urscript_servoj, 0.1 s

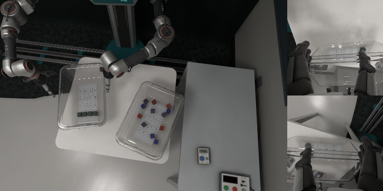R joints 88 45 -97 58 -76 81 -5, 662 -352 909, -3 18 -98, -96 -29 -3, 126, tips 0 -76 145, 23 74 147, 0 74 147, -23 74 147. L joints 78 14 -78 68 -99 85 52, 612 -1 908, 2 -18 -98, 100 -1 2, 126, tips 0 76 145, 23 -74 147, 0 -74 147, -23 -75 147. Torso joints 664. Base. Camera 1111 237 2010, -34 -1 -94, -4 100 0
servoj([1.5429, 0.7814, -1.7014, 1.0182, -1.3251, 1.4215, -0.0929]) # right
rq_move(0) # right
set_thumb([0.000, -0.076, 0.145]) # right
set_index([0.023, 0.074, 0.147]) # right
set_middle([0.000, 0.074, 0.147]) # right
set_ring([-0.023, 0.074, 0.147]) # right
servoj([1.3700, 0.2463, -1.3604, 1.1919, -1.7224, 1.4909, 0.9063]) # left
rq_move(0) # left
set_thumb([0.000, 0.076, 0.145]) # left
set_index([0.023, -0.074, 0.147]) # left
set_middle([0.000, -0.074, 0.147]) # left
set_ring([-0.023, -0.075, 0.147]) # left
set_torso([0.664])
set_base([0.000, 0.000, 0.0000])

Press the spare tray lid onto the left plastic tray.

servoj([1.5635, 0.7613, -1.7161, 1.0381, -1.3601, 1.4229, -0.0562]) # right
set_index([0.023, 0.074, 0.146]) # right
servoj([1.3927, 0.1979, -1.3742, 1.1449, -1.7282, 1.5174, 0.9126]) # left
rq_move(1) # left
set_thumb([0.000, 0.075, 0.145]) # left
set_middle([0.000, -0.073, 0.147]) # left
set_ring([-0.023, -0.074, 0.147]) # left
set_base([0.000, 0.000, -0.0001])
